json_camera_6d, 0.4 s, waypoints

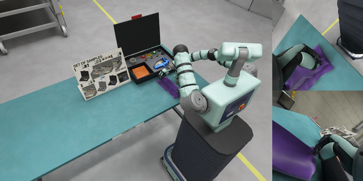R 219 -107 1627, -36 77 53, -85 -3 -52, 0, tips 13 37 102, 18 47 104, 3 44 102. L 333 22 1509, -36 77 53, -74 12 -66, 0, tips 12 -37 102, 17 -48 104, 4 -47 104. Base. Camera 1180, 0 -66 -75
{"right": {"position": [0.219, -0.107, 1.627], "rotation": [0.387, 0.638, -0.666, -0.851, -0.032, -0.524], "gripper": 0.000, "thumb": [0.013, 0.037, 0.102], "index": [0.018, 0.047, 0.104], "middle": [0.003, 0.044, 0.102]}, "left": {"position": [0.333, 0.022, 1.509], "rotation": [0.568, 0.632, -0.527, -0.741, 0.116, -0.661], "gripper": 0.000, "thumb": [0.012, -0.037, 0.102], "index": [0.017, -0.048, 0.104], "middle": [0.004, -0.047, 0.104]}, "base": [0.000, 0.000, 0.000]}

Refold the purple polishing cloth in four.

{"right": {"position": [0.213, -0.102, 1.628], "rotation": [0.389, 0.637, -0.666, -0.845, -0.042, -0.533], "gripper": 0.000, "thumb": [0.015, 0.048, 0.097], "index": [0.017, 0.037, 0.100], "middle": [0.003, 0.044, 0.102]}, "left": {"position": [0.329, 0.028, 1.511], "rotation": [0.568, 0.632, -0.527, -0.738, 0.108, -0.667], "gripper": 0.000, "thumb": [0.015, -0.048, 0.097], "index": [0.017, -0.038, 0.100], "middle": [0.004, -0.045, 0.102]}, "base": [0.000, 0.000, 0.000]}
